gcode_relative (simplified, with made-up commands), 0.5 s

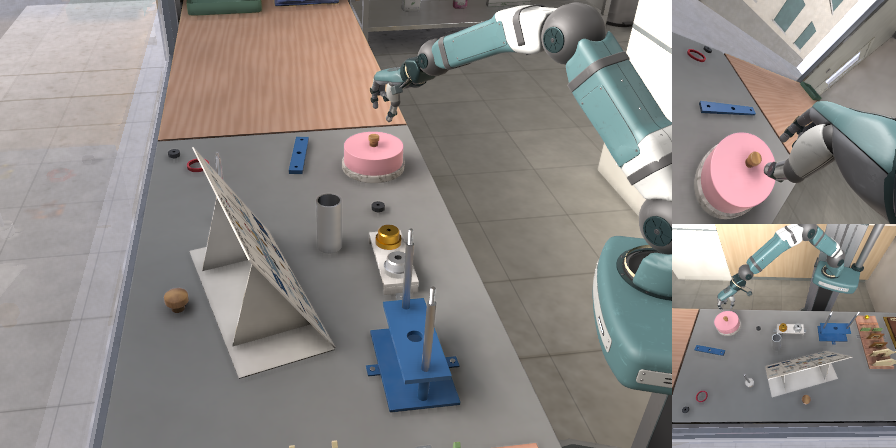R 606 -508 172, 16 -16 -97, 70 -67 22, 25, tips 15 19 125, 15 74 126, 6 44 74. Base. Camera 388 964 873, 18 -80 -57, -98 -22 -1

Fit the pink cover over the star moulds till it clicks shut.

G91 G1 X-0.9 Y0.0 Z1.2 A0.0 B0.0 C0.0 S24.4
